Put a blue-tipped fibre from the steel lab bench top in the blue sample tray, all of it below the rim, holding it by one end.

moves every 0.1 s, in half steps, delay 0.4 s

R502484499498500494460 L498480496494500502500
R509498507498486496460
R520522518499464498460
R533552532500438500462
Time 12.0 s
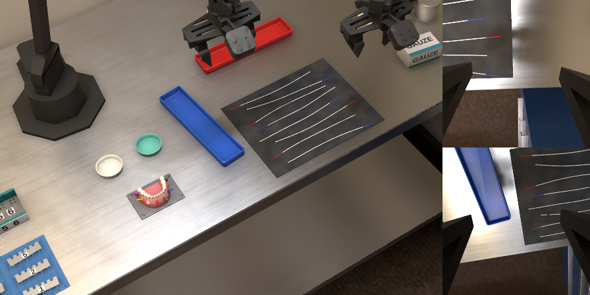C551 R485763515498600501590501543066 L562778534501600502591499542066

R541580546499418503500
R546598553499404503500
R544610553499398503500
R539618547501398502500
R532624536501398502500
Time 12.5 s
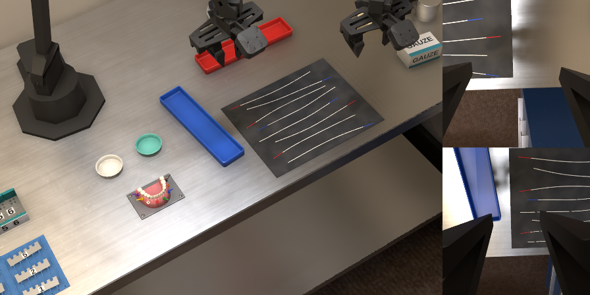C551 R489770518497600500575502566026 L562778534501600502591499542066

R526616526500398500500
R518598518500398500500
R514574514500412500500
R511554511500434500500
R508534508499460498500
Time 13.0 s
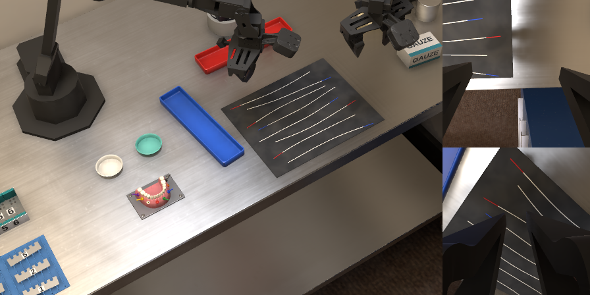C551 R496794526495600498512502599015 L562778534501600502591499542066

R505516507499480498500
R504502505
hold
hold
R504502505
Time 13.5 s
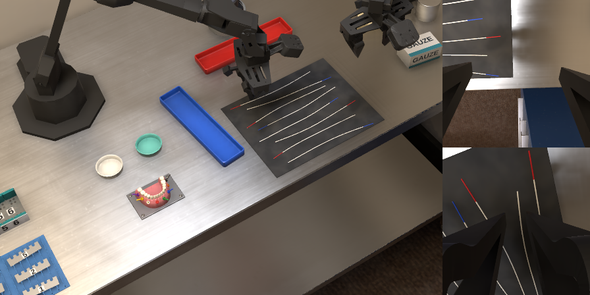C551 R498806528495600496469502595015 L562778534501600502591499542066

R507514506501496497500
R507528506501494497500
R506538508501492497500
R505536507
R505530507
R505520507
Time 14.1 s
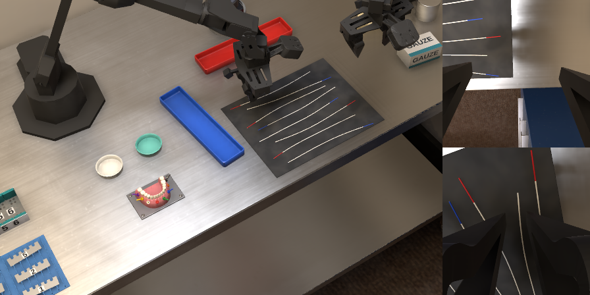C551 R498808528495600496468502595015 L562778534501600502591499542066

R503512507
R503504507
hold
hold
R503500507501498497497
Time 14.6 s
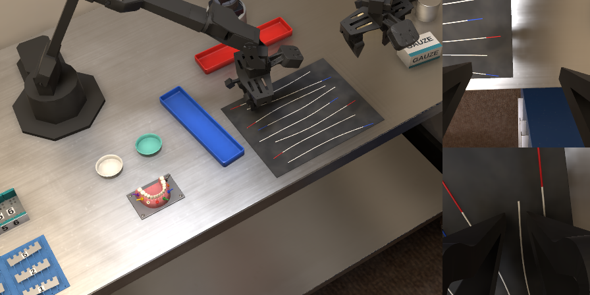C551 R498816528495600497466502594015 L562778534501600502591499542066

hold
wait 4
R503500507501498497492
hold
hold
hold
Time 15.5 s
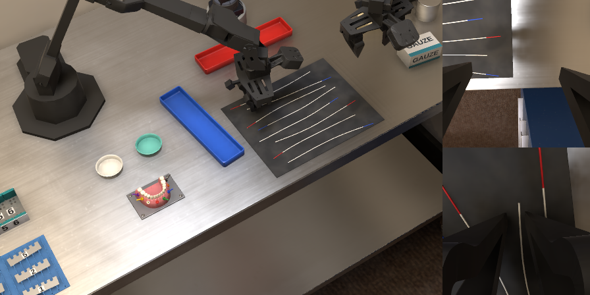C551 R498816528496600496466502594013 L562778534501600502591499542066

R502500506
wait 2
R502486504
R503472503500498496500
R509456501
R513440501499500492500
R520408501
R522378502498500486500
R518350501
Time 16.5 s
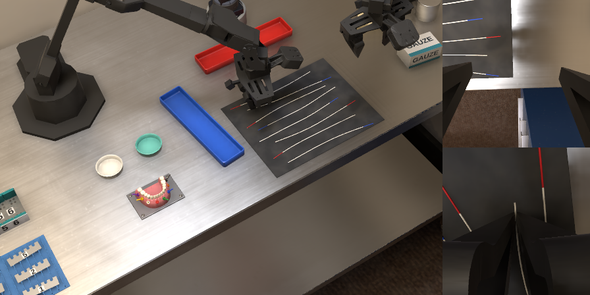C551 R498816528495600497465501594001 L562778534501600502591499542066

R512334502
R503328501500504489500
R489334500500510489500
R471352499499524492500
R453374496499538492500
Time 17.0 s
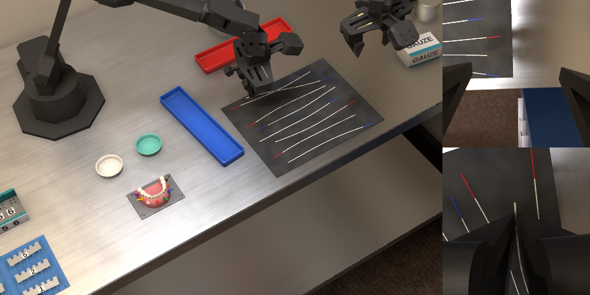C551 R498800528495600496466502594001 L562778534501600502591499542066

R438396495499554492500
R425414492498568490500
R413438493496580491500
R409454494496588491500
R408470497495592489500
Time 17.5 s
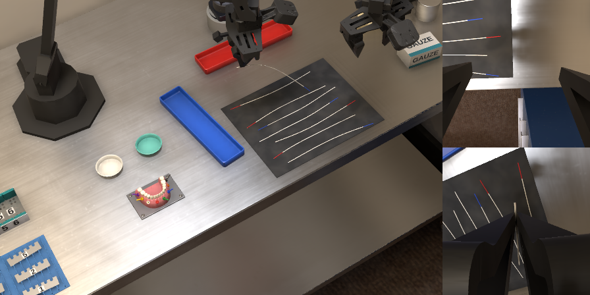C551 R492778528495600497483502599001 L562778534501600502591499542066

R410480496495592489500
R412486495496586491500
R416488496499580492500
R428488497499568492500
R441488498499556492500
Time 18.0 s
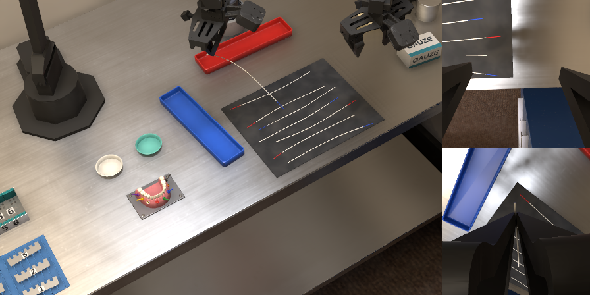C551 R475772528496600497543505590001 L562778534501600502591499542066

R456488499498540494500
R469488498498528494500
hold
hold
hold
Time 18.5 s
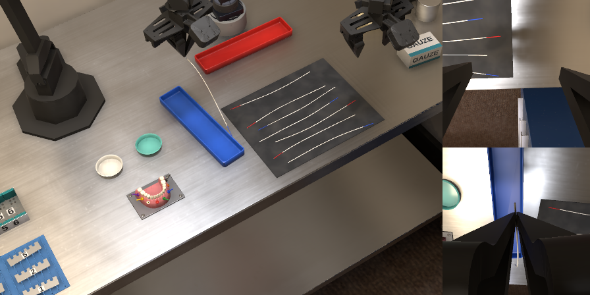C551 R461772528497600497579505561001 L562778534501600502591499542066

hold
hold
hold
hold
hold
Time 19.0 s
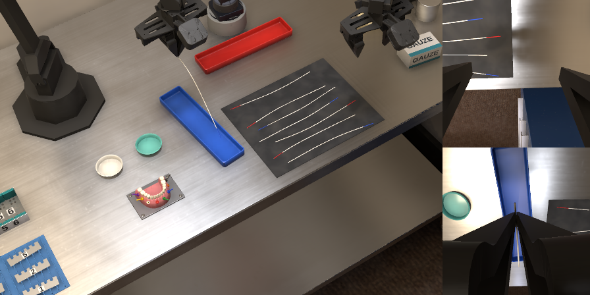C551 R459772528497600496582505557001 L562778534501600502591499542066

hold
hold
hold
R500520494501490497500
R499552492501480497500
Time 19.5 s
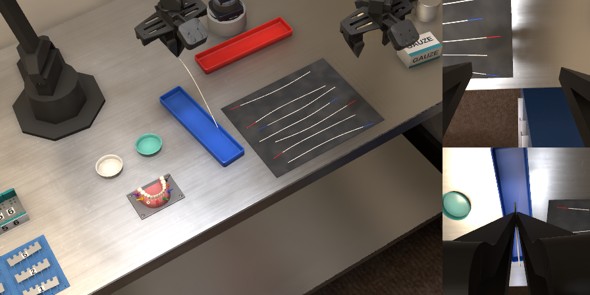C551 R459772528497600496582505557001 L562778534501600502591499542066

R495586498501480497500
R490608508500490500500
R481618523500500500500
R476620536500506500500
R477620538500508500500
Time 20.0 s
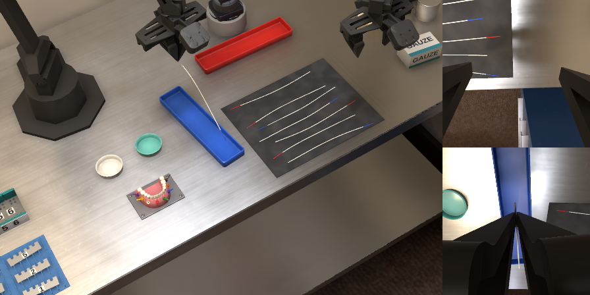C551 R459778527497600497577504563001 L562778534501600502591499542066

R482616529500508500500
R488598518
R492574508497504499500
R497550503
R501532502
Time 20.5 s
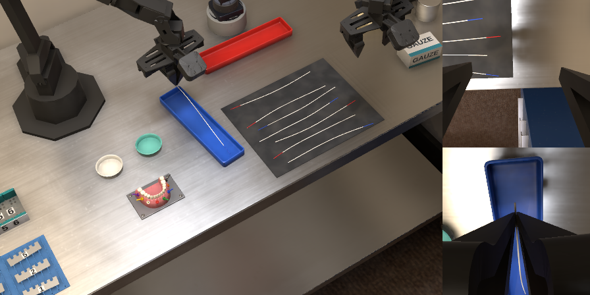C551 R455802532496600497579505560001 L562778534501600502591499542066

R503518501
hold
hold
hold
R501498502500500500511
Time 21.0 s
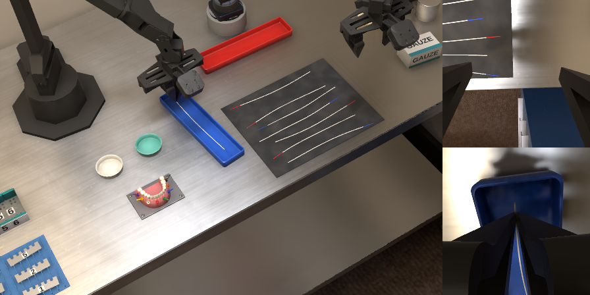C551 R454813533496600496581506559001 L562778534501600502591499542066

hold
hold
hold
R505494502501500497500
R512474502500500494500
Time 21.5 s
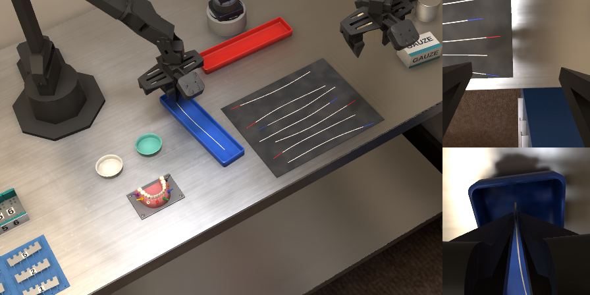C551 R453814533496600496581506559012 L562778534501600502591499542066

R517448499500498489500
R519420499
R522398500500498489533
R513382501
R506372500
R504378500
R504394500
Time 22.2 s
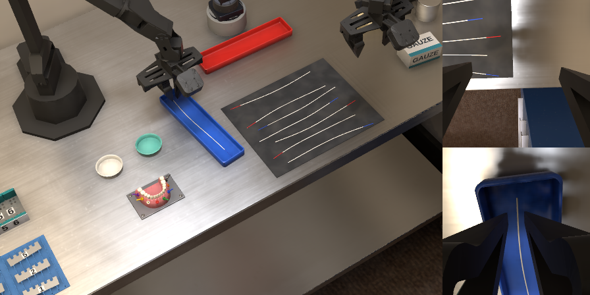C551 R454808533497600496580505559012 L562778534501600502591499542066

R507424501
hold
hold
hold
hold
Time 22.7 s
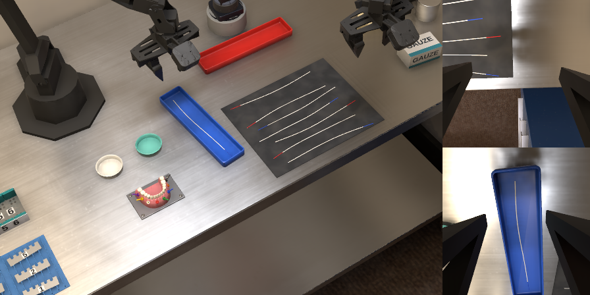C551 R453789533497600496580505559045 L562778534501600502591499542066

hold
hold
hold
hold
hold
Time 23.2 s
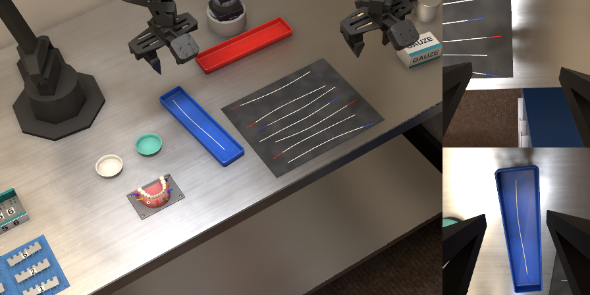C551 R453787533496600496581505559045 L562778534501600502591499542066

hold
hold
hold
hold
hold
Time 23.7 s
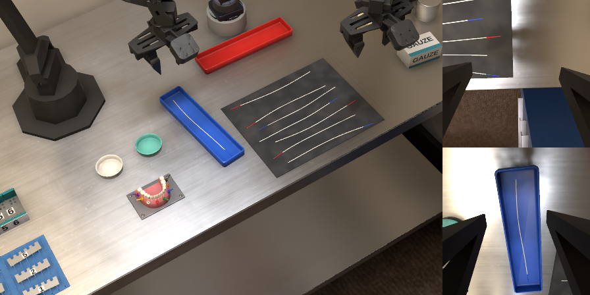C551 R453787533496600496581505559045 L562778534501600502591499542066

done
